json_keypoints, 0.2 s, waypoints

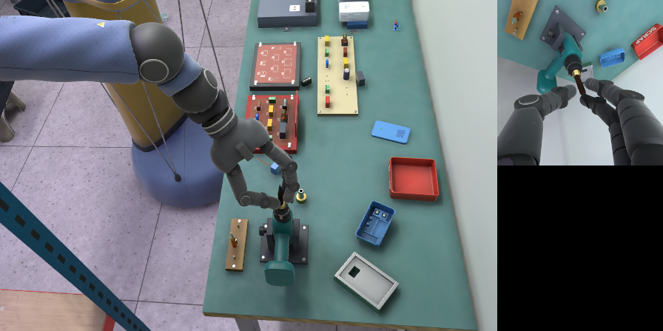R 852 -442 1001, 56 4 -82, 36 89 29, 9, tips 0 -18 176, 15 17 179, -15 10 176. Base. Camera 1122 -799 1712, -41 43 -80, 81 57 -10
{"arm": {"points": [784.0, -446.2, 1099.5, 846.5, -454.8, 996.4, 856.9, -428.9, 1004.7], "thumb": [0.0, -17.7, 176.2], "index": [15.2, 17.4, 178.6], "middle": [-15.2, 10.4, 176.3]}, "base": [0.0, 0.0, 0.000]}

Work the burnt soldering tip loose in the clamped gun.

{"arm": {"points": [783.6, -445.4, 1099.0, 846.2, -454.6, 995.9, 857.1, -428.7, 1004.5], "thumb": [0.0, -15.7, 176.2], "index": [15.2, 13.7, 178.0], "middle": [-15.2, 13.2, 177.5]}, "base": [0.8, -0.1, 0.000]}
